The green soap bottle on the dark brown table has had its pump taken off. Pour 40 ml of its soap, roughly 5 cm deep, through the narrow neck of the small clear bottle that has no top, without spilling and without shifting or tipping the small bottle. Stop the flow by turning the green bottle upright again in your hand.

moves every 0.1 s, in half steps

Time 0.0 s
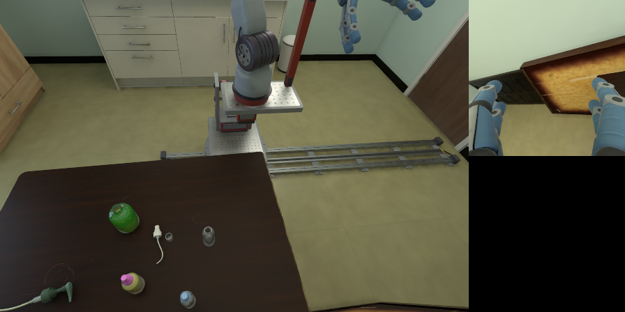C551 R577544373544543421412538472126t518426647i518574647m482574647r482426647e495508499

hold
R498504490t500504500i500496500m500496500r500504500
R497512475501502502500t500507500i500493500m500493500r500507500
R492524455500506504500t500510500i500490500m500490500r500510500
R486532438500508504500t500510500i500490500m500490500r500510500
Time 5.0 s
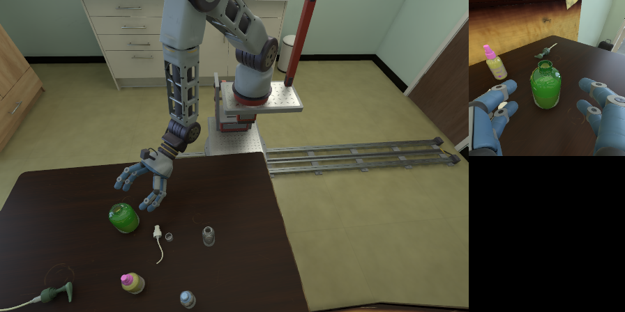C551 R431653327447541426419500558089t518448647i518554647m482554647r482446647e476533393

R471540447488500508500r500504500
R472540456488500508500t500501500i500495500m500495500r500504500
R477538465490500507500t500502500i500495500m500495500r500504500
R484530476492500506500t500503500i500495500m500495500r500504500
R491522486495500504500t500503500i500495500m500495500r500504500
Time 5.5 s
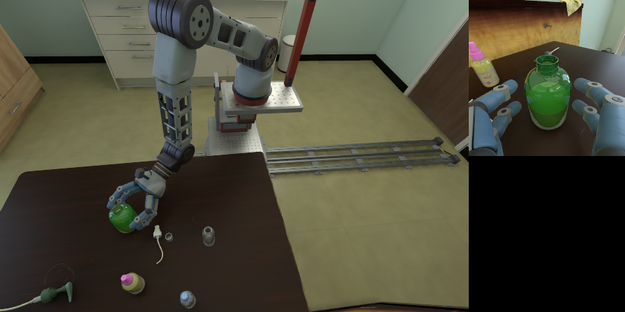C551 R425662317445532423419500558080t518450647i518547647m482547647r482452647e471549384

R496510495t500503500i500495500m500495500r500504500
Rt500503500i500495500m500495500r500504500
Rt500503500i500495500m500495500r500504500
R500500500t500504500i500495500m500495500r500504500
Rt500504500i500495500m500495500r500505500
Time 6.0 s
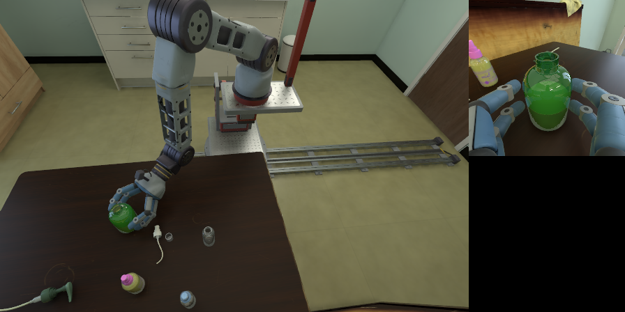C551 R424663317445531423419500558068t518455647i518540647m482540647r482457647e470551383

Rt500504500i500495500m500495500r500505500
Rt500505500i500495500m500501500r500505500
Rt500505500i500495500m500502500r500505500
Rt500505500i500500499m500502500r500500499
Rt500501500i500499500m500499500r500501500
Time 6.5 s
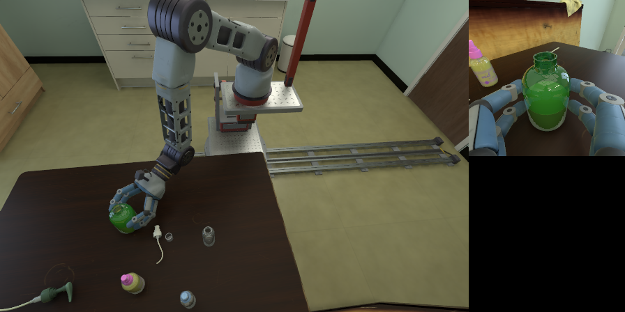C551 R424663317445531423419500558060t518461647i518538647m482540647r482461647e470551383

Rt500510498i500484497m500484497r500515497
Rt500519496i500469492m500470493r500529493
Rt500526493i500460486m500462488r500538487
Ri500462487m500464489r500538488
hold
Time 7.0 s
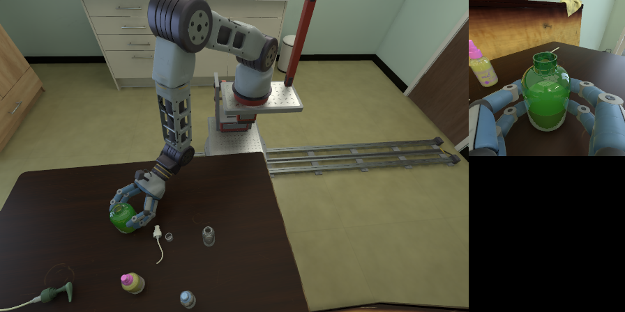C551 R424663317445531423419500558055t518463646i518535646m482536646r482463646e470551383

hold
R502484499501500502500
R504468500504498505500
R511454499511494510500
R521450501520492515500
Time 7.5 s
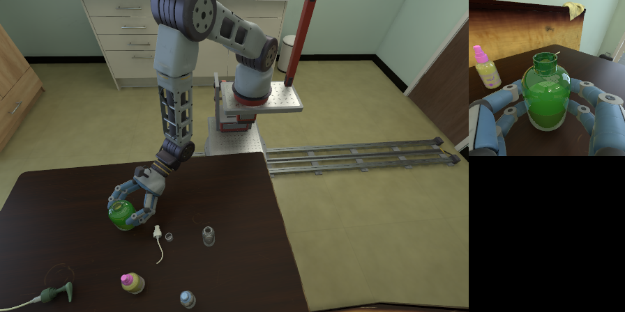C551 R426656317445533423417492556055t518463646i518535646m482536646r482463646e472545385

R533448504526490519500
R544450504527488520500
R554458506527488520500
R561468507530488521500
R565478507530488521500
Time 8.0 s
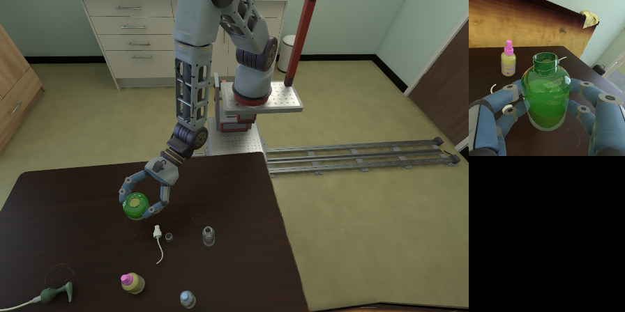C551 R439646319446542427416464541055t518463646i518535646m482536646r482463646e485531391

R565484507530488521500
R568490508528488522500
R569494505528488522500
R569500505530490521500
R568502503530490521500
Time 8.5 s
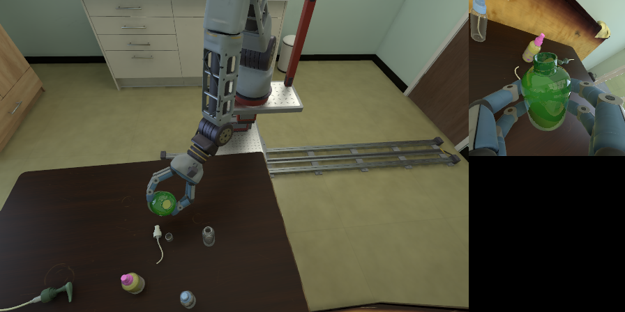C551 R457644321444549434423439520055t518463646i518535646m482536646r482463646e499524391

R568506499530488521500
R567510493529488519500
R558512488525490519500
R548512484521492517500
R533510486517494512500
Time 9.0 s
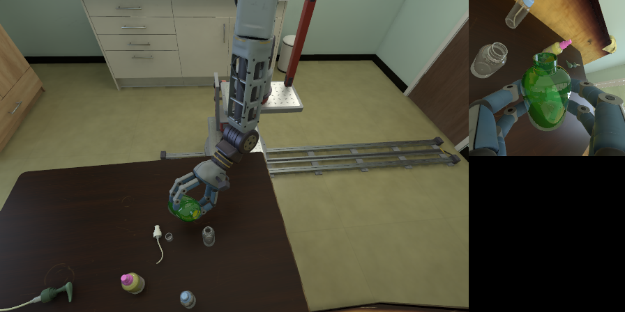C551 R472647319441554440434425498055t518463646i518535646m482536646r482463646e512524388

R522506490511496506500t500527493i500461486m500462487r500539487
R510502493505496502500
hold
hold
hold
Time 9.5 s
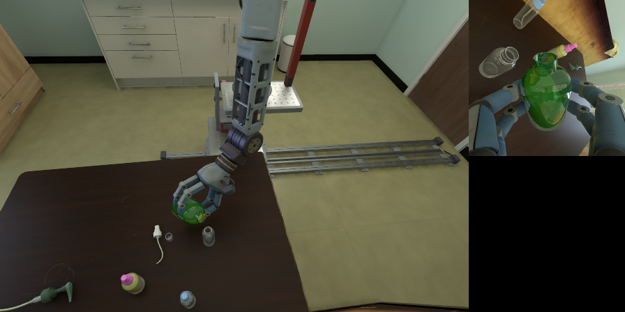C551 R474648317441555441435424493055t519464646i518535646m482536646r482463646e514525387

hold
R500500500
hold
hold
hold
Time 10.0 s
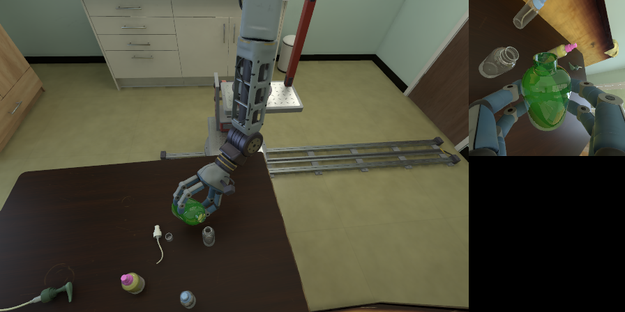C551 R474648317441555441435424493055t519464646i518535646m482536646r482463646e514525387

hold
R502500499504502503500
R504502498507502506500
R506504495510502511500
R506504495510500513500
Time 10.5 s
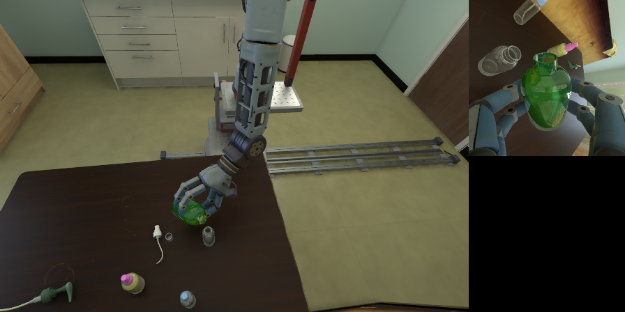C551 R474649317438555444439421490055t519464646i518535646m482536646r482463646e515525386

R508506494514500516500
R505506496514500516500
R505506496514500516500
R504504498510500513500
R502504499509500509500
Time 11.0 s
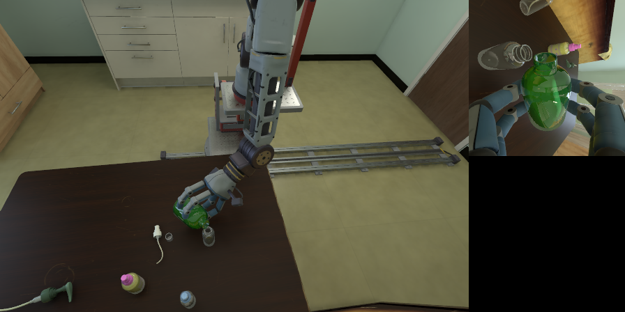C551 R475650316431552450450416481055t519464646i518535646m482536646r482463646e519529382

R500500500505500506500
hold
R502500499
hold
hold
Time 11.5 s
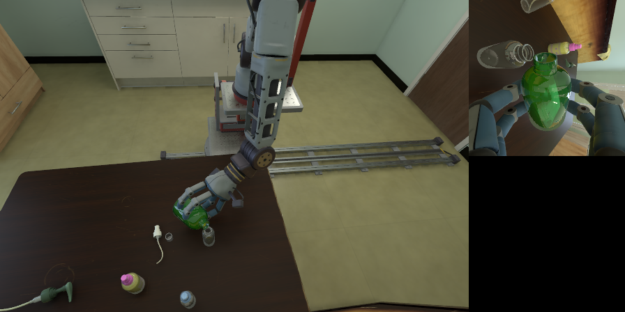C551 R475650316430552451451415480055t519464646i518535646m482536646r482463646e520530381

hold
hold
hold
hold
hold
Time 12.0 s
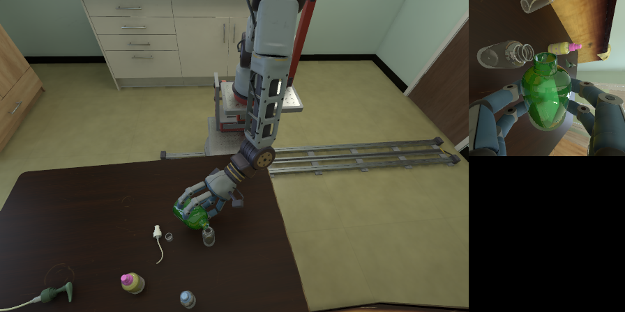C551 R475650316430552451451415480055t519464646i518535646m482536646r482463646e520530381

hold
hold
hold
hold
hold
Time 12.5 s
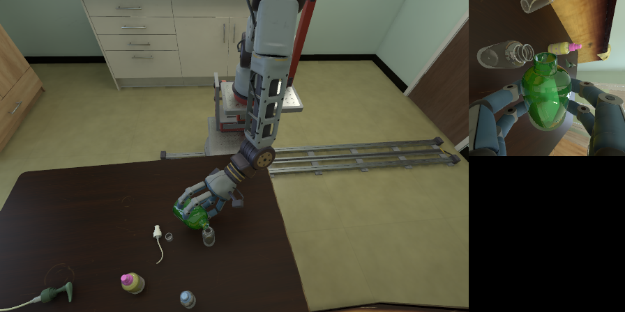C551 R475650316430552451451415480055t519464646i518535646m482536646r482463646e520530381

hold
hold
hold
hold
hold
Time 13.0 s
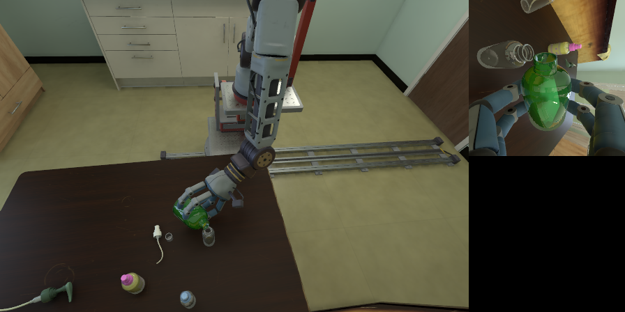C551 R475650316430552451451415480055t519464646i518535646m482536646r482463646e520530381

R500500500502500504500
R500500500504500505500
R500500500505502506500
R500498500505502506500
R502498499505500506500
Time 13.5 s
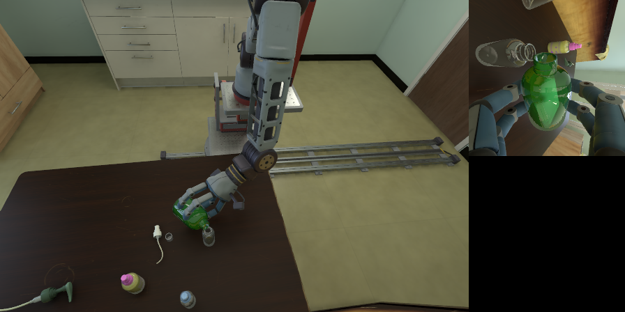C551 R475650316427550453455414477055t519464646i518535646m482536646r482463646e521531381

R500496500504500505500
R500496500504500505500
hold
R500498500504500503500
R500498500504500503500
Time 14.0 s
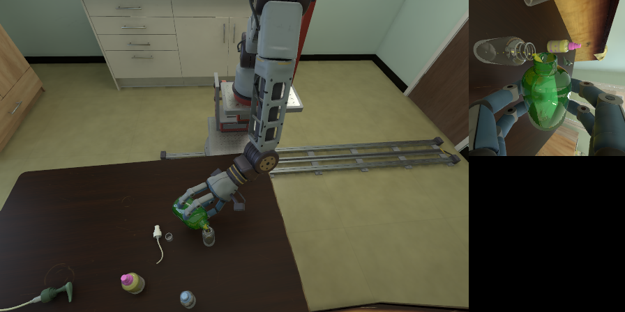C551 R475650316426549455458413474055t519464646i518535646m482536646r482463646e521531380

R502498499502500504500
R502498499502500504500
hold
R500498500501500502500
R500498500
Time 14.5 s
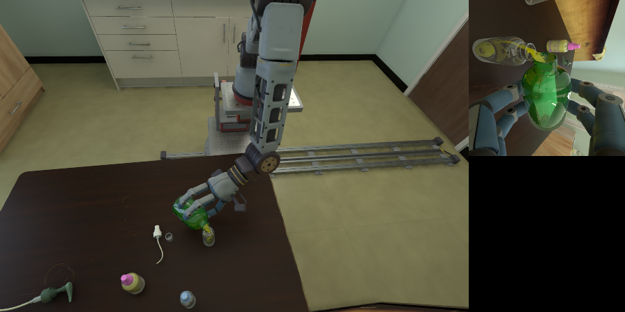C551 R475649316425548455460412473055t519464646i518535646m482536646r482463646e522531380

hold
hold
R500498500501500502500
hold
hold
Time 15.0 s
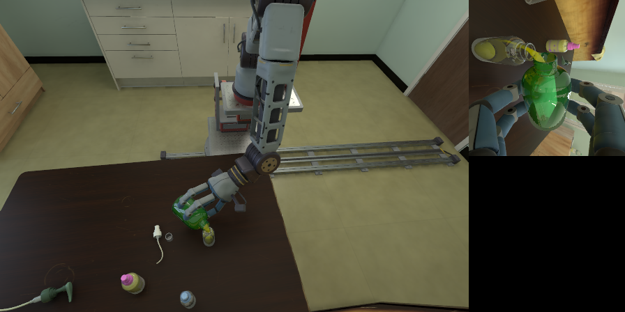C551 R475649316424548456461412472055t519464646i518535646m482536646r482463646e522531380

hold
hold
R500500500502500499500
hold
R500498500501500502500
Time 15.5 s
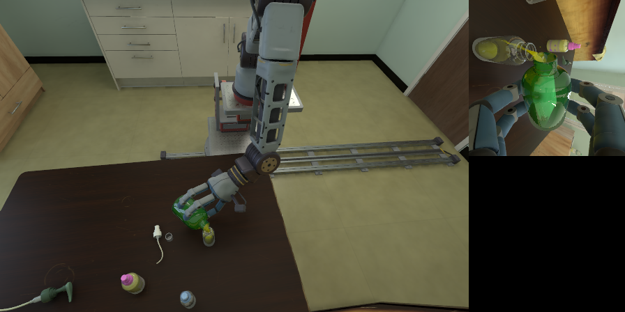C551 R475649316424548456461413472055t519464646i518535646m482536646r482463646e522531380

hold
hold
hold
hold
hold
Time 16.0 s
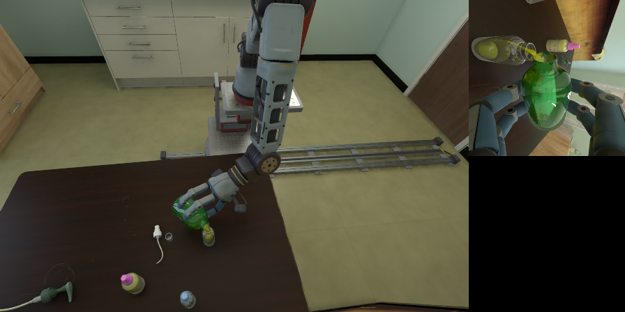C551 R475649316424548456461412471055t519464646i518535646m482536646r482463646e522532380

hold
hold
R500498500501500502500
hold
hold
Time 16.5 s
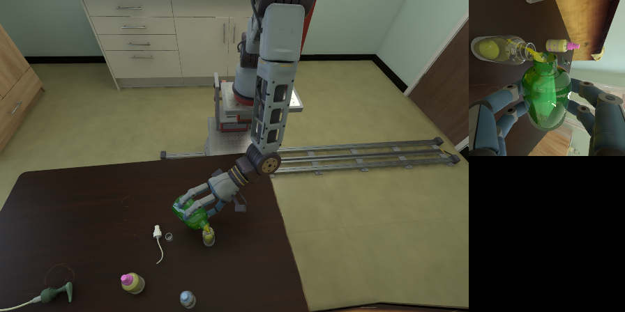C551 R475649316424547456462412471055t519464646i518535646m482536646r482463646e522532380

hold
hold
hold
R502498499503500501500
hold
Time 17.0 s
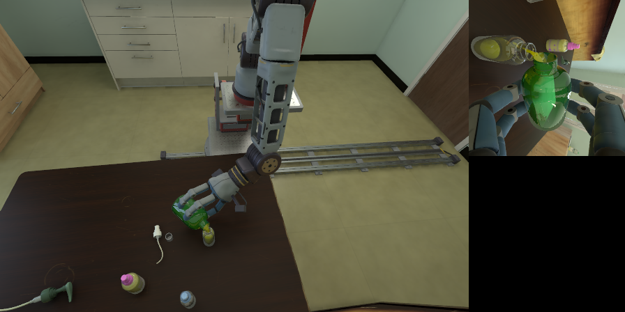C551 R475649316423548457462412470055t519464646i518535646m482536646r482463646e523532380

hold
hold
hold
hold
hold
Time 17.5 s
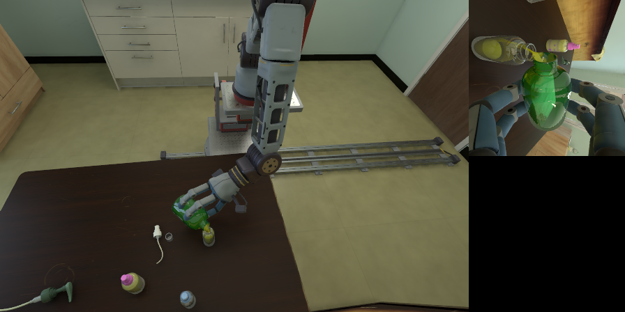C551 R475649316423548457462412470055t519464646i518535646m482536646r482463646e523532380

R500498500501500502500
hold
hold
hold
hold
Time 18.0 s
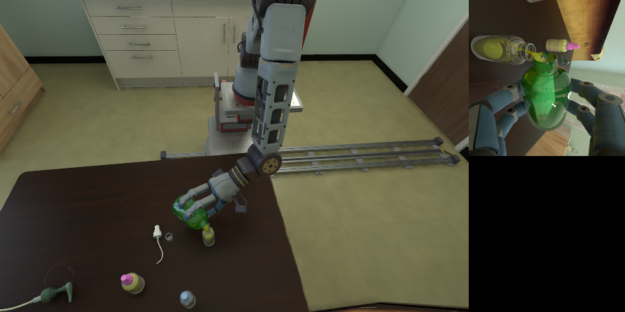C551 R475648316423547457463412470055t519464646i518535646m482536646r482463646e523532380

hold
hold
hold
hold
hold
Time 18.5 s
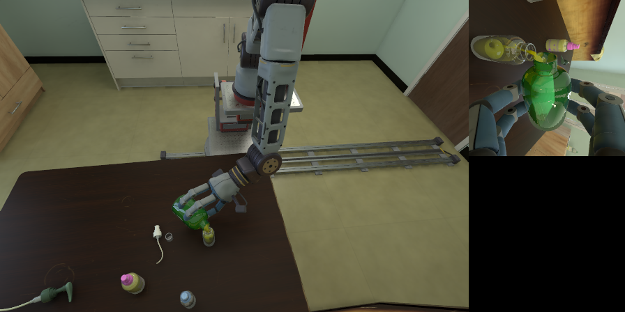C551 R475648316423547457463412470055t519464646i518535646m482536646r482463646e523532380

hold
hold
hold
R500500500501500502500
hold
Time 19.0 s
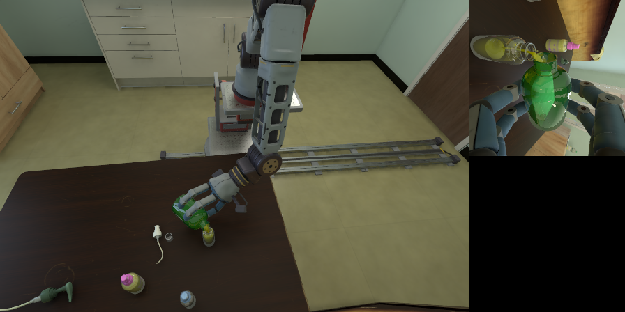C551 R475649316423547457464412469055t519464646i518535646m482536646r482463646e523532379

hold
hold
R500498500
hold
hold
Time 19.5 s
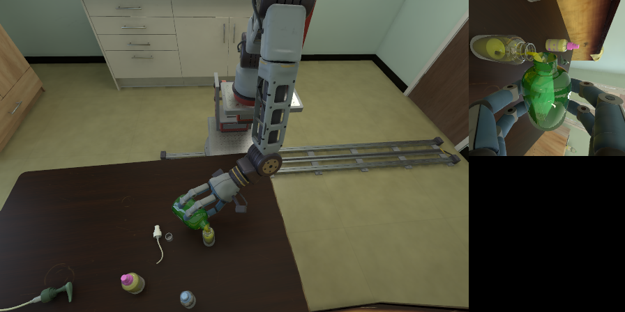C551 R475648316423547457464412469055t519464646i518535646m482536646r482463646e523532379

hold
R501498502501500502500
hold
R500500500
hold
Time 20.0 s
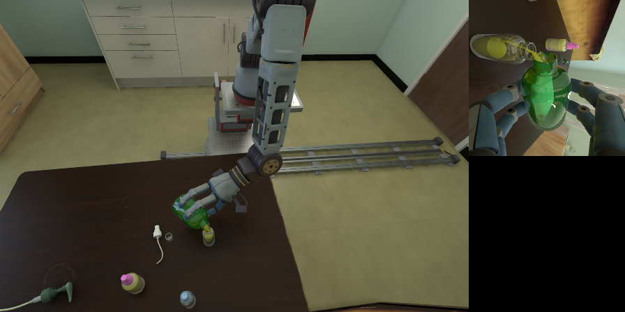C551 R475648316422546457464412469055t519464646i518535646m482536646r482463646e523532379

hold
hold
hold
R502498499503500501500
hold
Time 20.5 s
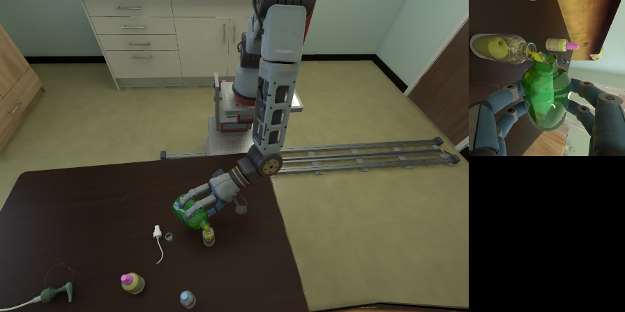C551 R475648316422547458465412468055t519464646i518535646m482536646r482463646e523532379

hold
hold
hold
hold
hold
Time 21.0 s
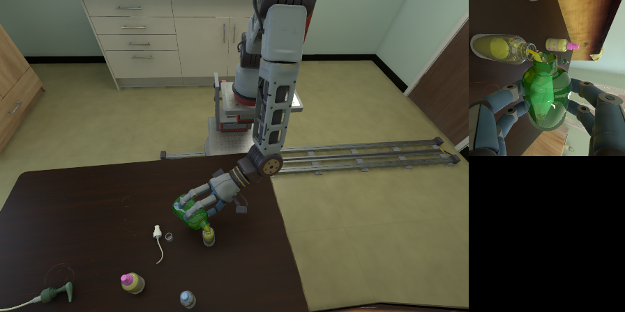C551 R475648316422547458465412468055t519464646i518535646m482536646r482463646e523532379

hold
hold
hold
hold
R500498500501500502500
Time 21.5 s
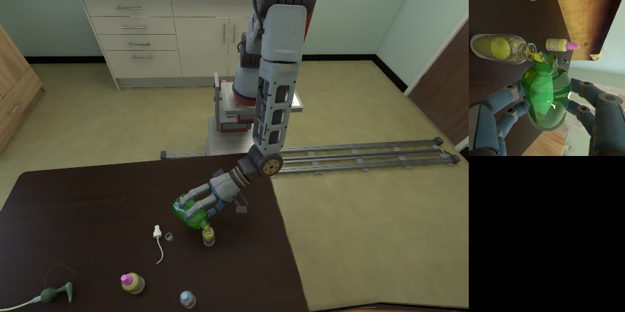C551 R475648316422546458465412468055t519464646i518535646m482536646r482463646e523532379

hold
hold
hold
hold
R499504503495500494500
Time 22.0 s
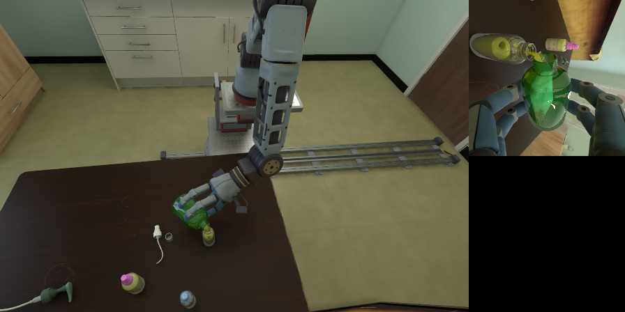C551 R475648316422546458465412468055t519464646i518535646m482536646r482464646e523532379

R499508503487500486500
R497508504482500480500
R496508502480500476500
R495500504476500473500
R495492504476500472500
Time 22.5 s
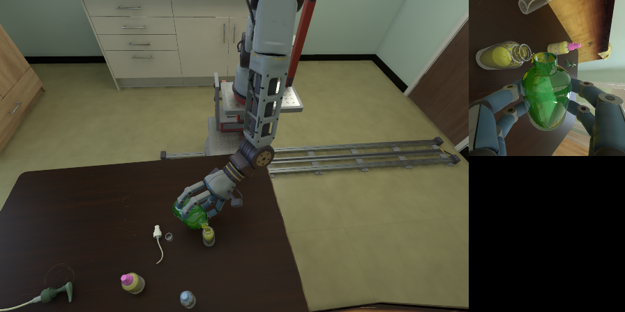C551 R475650316432553449447417484055t519464646i518535646m482536646r482463646e519529382

R493484508476498473500
R484484512476500473500
R466482518473504475500
R451482523472510478500
R440484519473512480500
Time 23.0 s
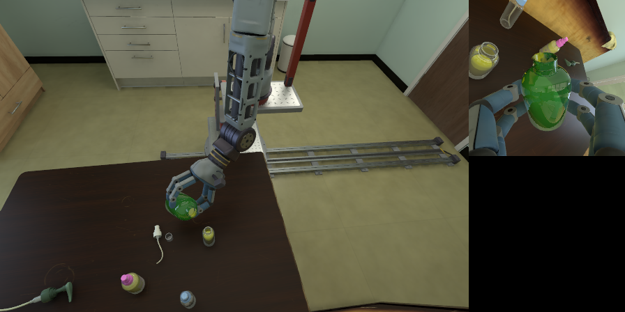C551 R467645320442554439430429505055t519464646i518535646m482536646r482464646e510523389

R436486510473512480500
R434490505473510480500
R434492500473510480500
R435496498473512480500
R436500495473512480500
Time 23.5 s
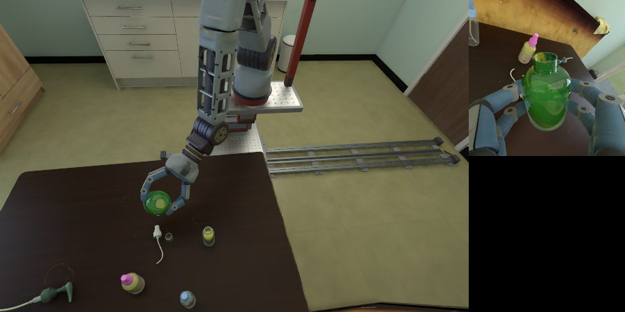C551 R450643320445549432420448528055t519464646i518535646m482536646r482464646e497523393

R436506495473512480500
R435508493473512480500
R437514492473512480500
R438520494471512481500
R442530494473510480500
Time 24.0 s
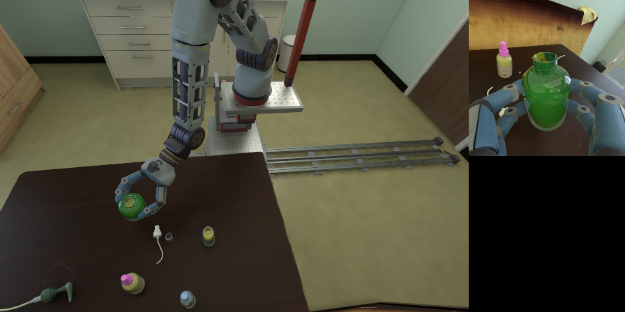C551 R433647318446541427416473547055t519464646i518535646m482536646r482464646e484531391

R449536495473510480500
R461540496474510481500
R471542498477510484500
R479540499482508486500
R487536500486506489500
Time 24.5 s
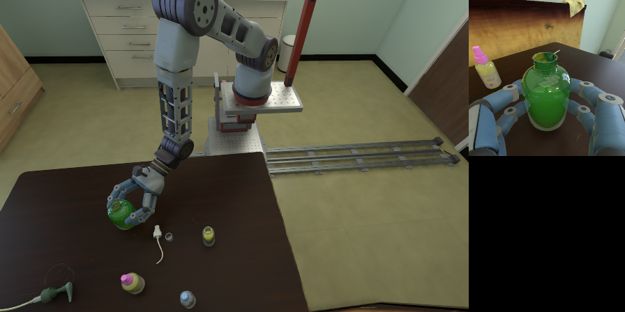C551 R425657317445535424418497557055t519464646i518535646m482536646r482464646e473543386

R494530501
R498526501497502499500
R500518500
R500512500
R500504500
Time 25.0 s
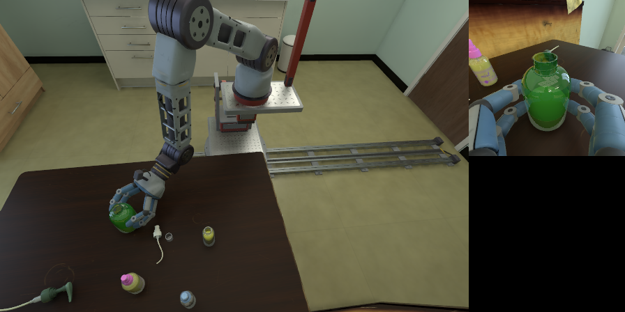C551 R424663317445534424419499558055t519464646i518535646m482536646r482464646e470549383

hold
hold
hold
Rt500514498i500479496m500480496r500521496
R501500502t500499500i500499500m500499500r500501500
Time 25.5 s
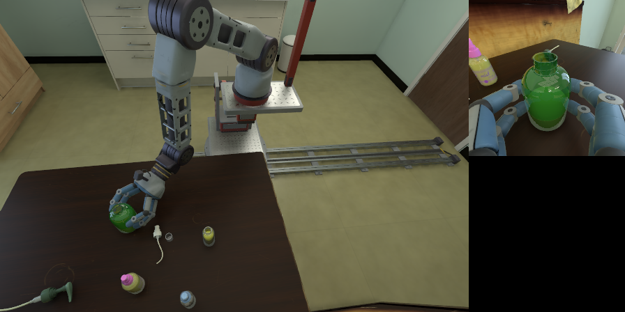C551 R424663317445534424419499558056t519463646i518536646m482536646r482463646e470549383

Ri500501500m500501500r500499500
hold
R500498500t500500499
R501496502t500499500i500500499m500501500r500499500
R504492505501500497500t500496500i500504500m500504500r500496500
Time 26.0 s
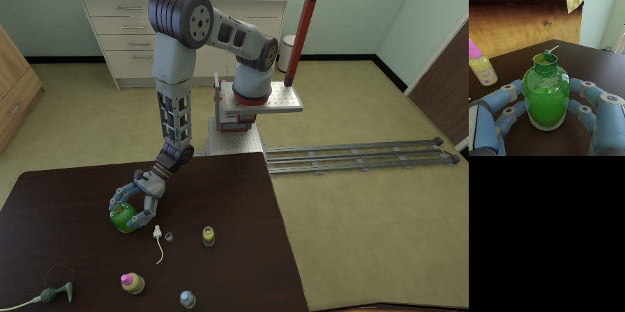C551 R424662317445534424419499558061t519460646i518538646m482539646r482461646e471549383

R509486509503500496500t500491501i500510500m500509500r500491500
R512474516505500496500t500489500i500512500m500511500r500489500
R518464525508500494500t500489500i500512500m500511500r500489500
R522450532510500493500t500490500i500511500m500511500r500489500
R526440536510500493500t500490500i500511500m500511500r500489500
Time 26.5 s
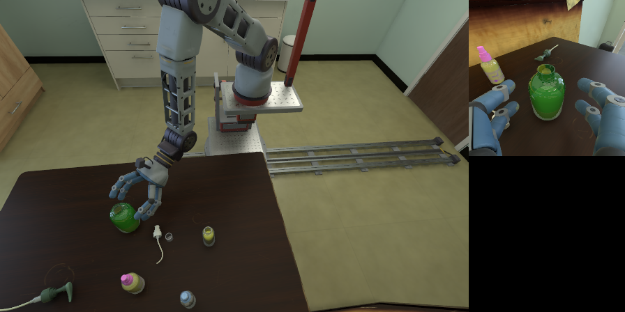C551 R429653323447541426419500558093t519445646i518555647m482554647r482445646e475538389

R527432538510500493500m500508500
R528432536510500493500
R523438531508500494500
R519448526506500495500
R514462520
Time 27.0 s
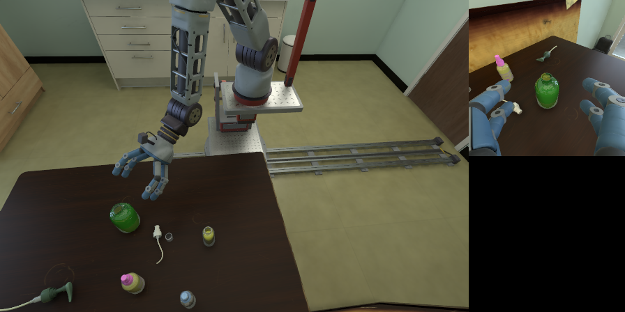C551 R435638332449549429419500558104t519440646i518560647m482560647r482440646e485520404

R509474514503500496500
R505488506
R501494502500500500500
hold
hold
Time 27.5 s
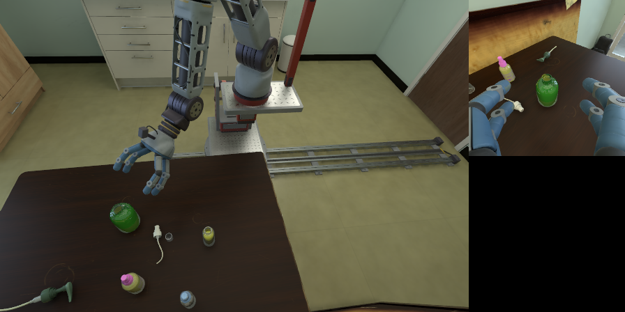C551 R436635333450550430419500558104t519440646i518560647m482560647r482440646e487516408

hold
hold
hold
hold
hold
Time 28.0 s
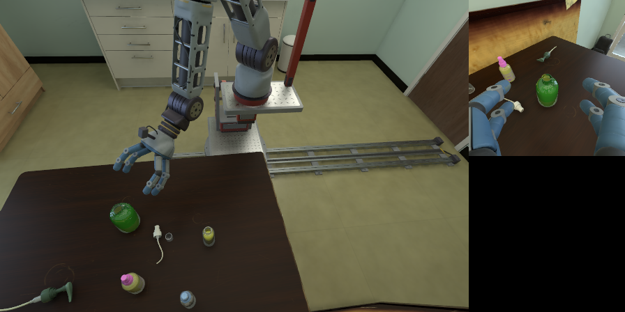C551 R436635333449550430419500558104t519440646i518560647m482560647r482440646e487516407

hold
hold
hold
hold
hold
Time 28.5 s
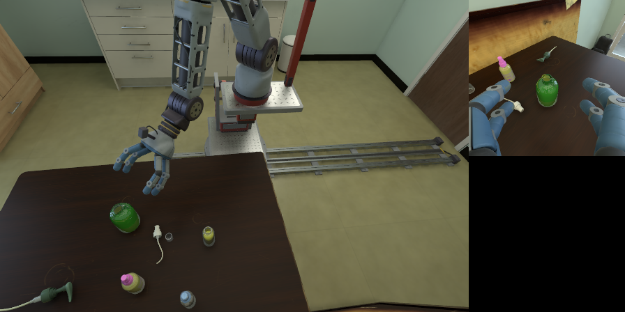C551 R436635333449550430419500558104t519440646i518560647m482560647r482440646e487516407

hold
hold
hold
hold
hold
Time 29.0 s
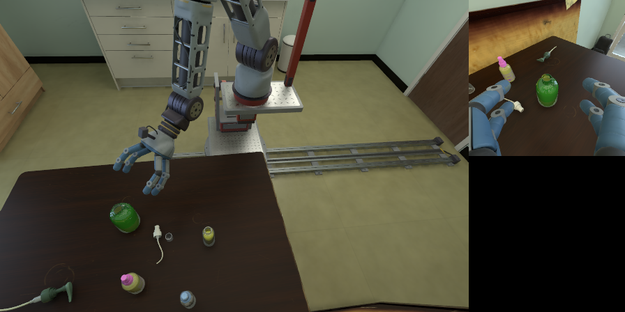C551 R436635333449550430419500558104t519440646i518560647m482560647r482440646e487516407

done
